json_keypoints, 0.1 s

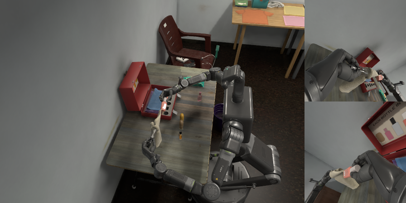R 512 -115 964, 0 100 -9, 100 0 0, 17, tips 15 31 125, 21 62 125, 4 64 125, -12 58 122, -28 60 109. L 530 255 957, -1 -100 -3, -100 1 0, 15, tips 15 -31 124, 21 -58 126, 4 -63 125, -13 -54 121, -28 -55 109. Base. Camera 248 1167 2257, 19 -68 -71, -97 -23 -4
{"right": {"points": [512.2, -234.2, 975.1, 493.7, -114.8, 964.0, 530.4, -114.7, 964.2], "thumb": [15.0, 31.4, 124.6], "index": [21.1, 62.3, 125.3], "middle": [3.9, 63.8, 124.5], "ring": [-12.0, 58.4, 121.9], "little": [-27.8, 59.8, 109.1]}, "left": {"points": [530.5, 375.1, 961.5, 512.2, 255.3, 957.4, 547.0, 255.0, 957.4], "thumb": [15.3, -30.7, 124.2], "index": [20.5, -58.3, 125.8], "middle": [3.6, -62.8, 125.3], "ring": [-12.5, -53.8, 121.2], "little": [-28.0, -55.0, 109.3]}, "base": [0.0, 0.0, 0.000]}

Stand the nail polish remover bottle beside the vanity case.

{"right": {"points": [511.5, -236.0, 975.1, 501.0, -116.5, 964.2, 522.2, -116.5, 964.3], "thumb": [18.0, 63.4, 109.6], "index": [20.1, 44.3, 118.3], "middle": [4.9, 50.8, 118.5], "little": [-27.8, 59.7, 109.1]}, "left": {"points": [530.2, 379.6, 962.3, 519.0, 259.8, 958.1, 539.0, 259.6, 958.1], "thumb": [16.3, -62.7, 111.2], "index": [19.5, -42.3, 118.8], "middle": [4.6, -46.8, 118.2], "ring": [-12.5, -54.6, 121.2], "little": [-27.9, -55.0, 109.3]}, "base": [0.0, 0.2, 0.000]}
